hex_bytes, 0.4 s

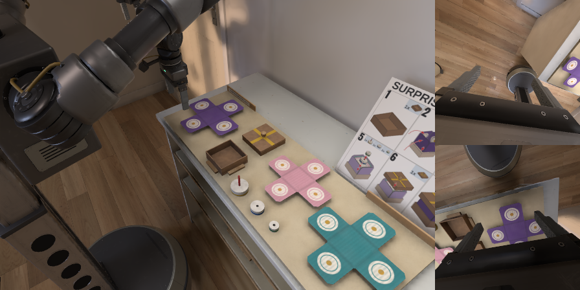R -185 527 827, -3 100 0, -50 -2 87, 110. L -387 396 1243, 0 100 0, 67 0 -75, 110. Camera 693, -7 67 74, 100 10 0

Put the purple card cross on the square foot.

7EA7F97F682D7D17C9000800800800800800800000
